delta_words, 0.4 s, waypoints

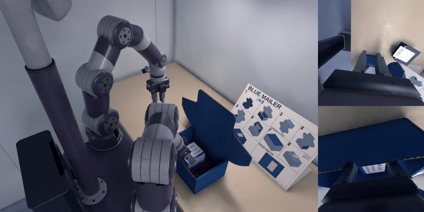R 104 873 660, 40 88 25, -53 0 85, 82. L -21 705 849, -1 100 -1, 85 1 52, 28. Base. Camera 951, -2 66 75, 100 3 0

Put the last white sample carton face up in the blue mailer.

R down 1 near 1 tipaway 0 open 12 L right 0 tipaway 0
